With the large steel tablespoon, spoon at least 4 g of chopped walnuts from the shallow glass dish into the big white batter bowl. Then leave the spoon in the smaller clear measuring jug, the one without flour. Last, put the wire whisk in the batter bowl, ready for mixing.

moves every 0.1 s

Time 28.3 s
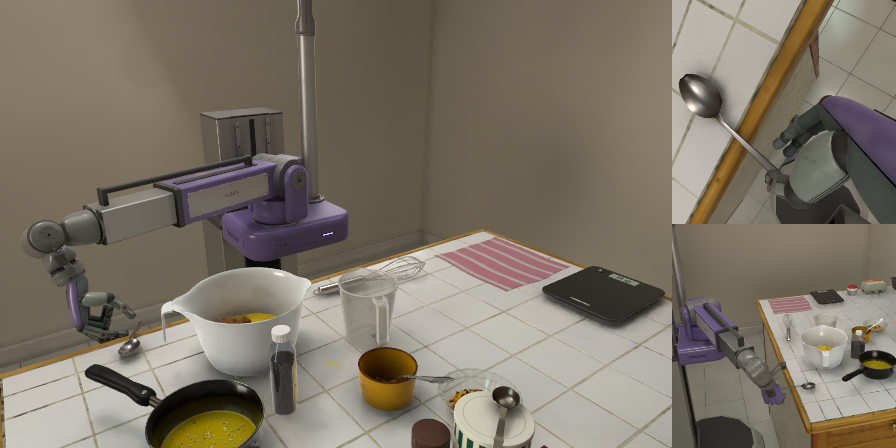C521 R389637468588544520468584456023t515528622i523567623m506567623r492531578l482532570e369593493

R507506504504498489500
R508506503503498492500
R509504503501499496500
R509503502
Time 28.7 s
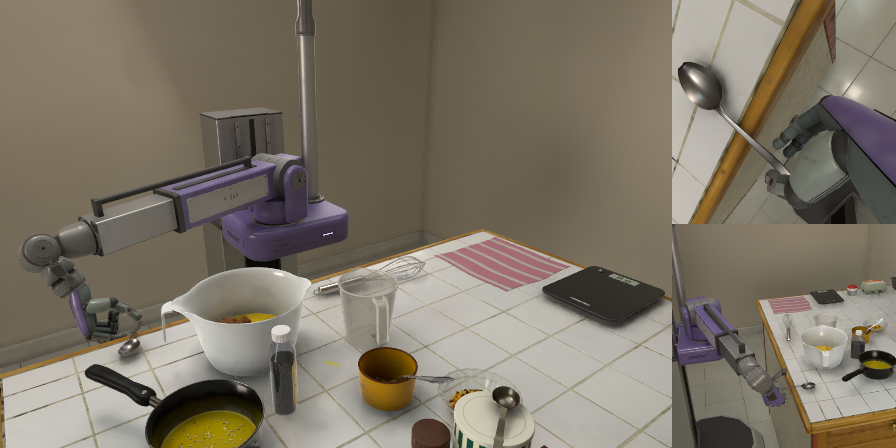C521 R393639469592533524479589459023t515528622i523567623m506567623r492531578l482532570e368598492

R507502502
hold
hold
hold
Rt500503500i500499500m500496500
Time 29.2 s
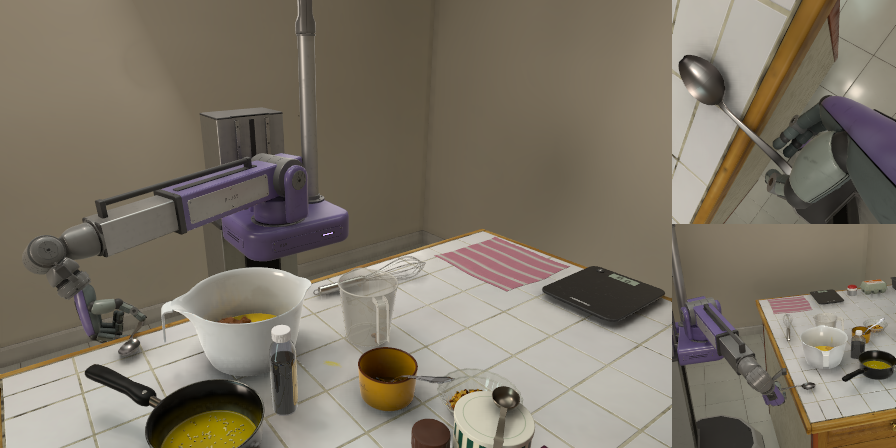C521 R394640470592533523479589459023t515528622i523567623m506567623r492531578l482532570e369599492

Rt500504500i500497500m500495500
Rt500504500m500495500
Rt500504500i500497500m500495500
Rt500503500i500497500m500495500
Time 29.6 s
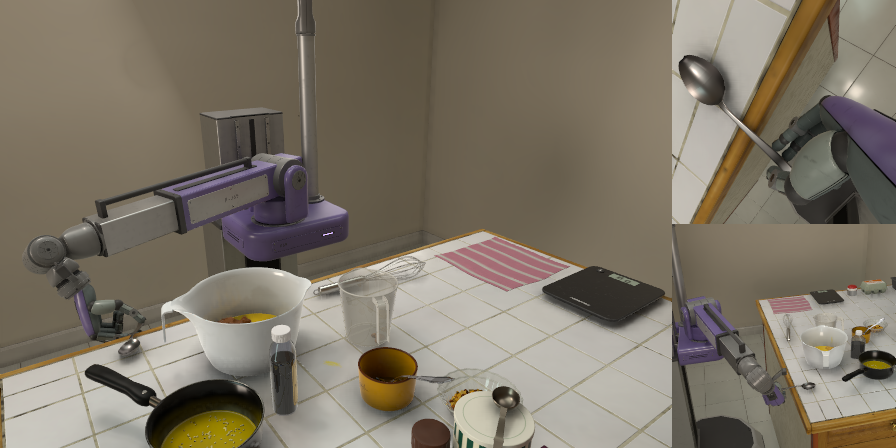C521 R394640470592533523479589459014t515533622i523564623m506560623r492531578l482532570e369599492

Rt500503500i500497500m500495500
Rt500503501i500497500m500495500
Rt500503500i500497499m500495500
Rt500504500i500496499m500496500
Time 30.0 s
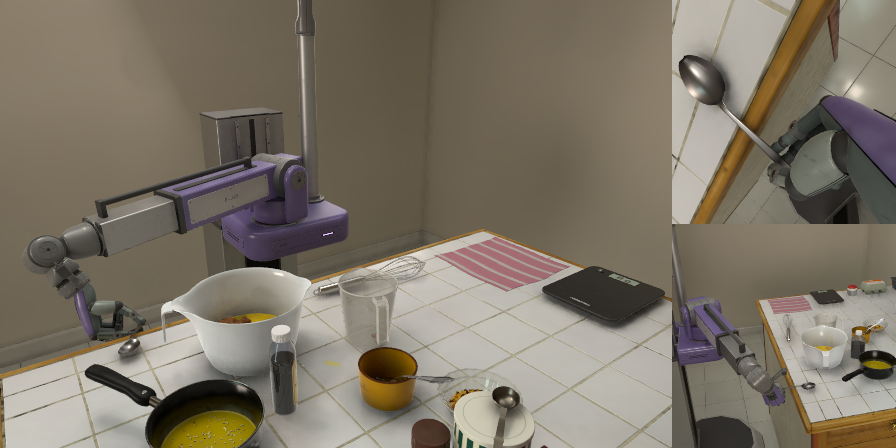C521 R394640470592533523479589459005t515536622i523560622m506554623r492531578l482532570e369599492

Rt500505500i500498500
Rt500505500i500501501
Rt500499499i500501500
Rt500499499i500497499
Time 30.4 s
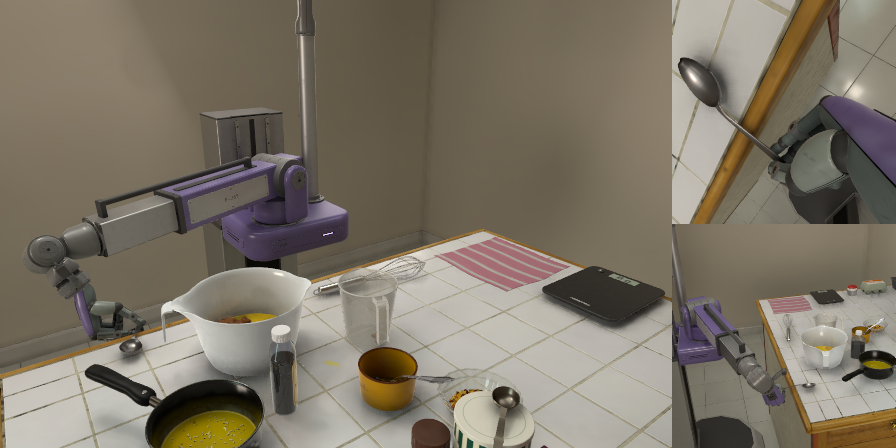C521 R394640470592533523479589459002t515539623i523559622m506553624r492531578l482532570e369599492

Ri500498499
Ri500502501
hold
hold
Ri500498500
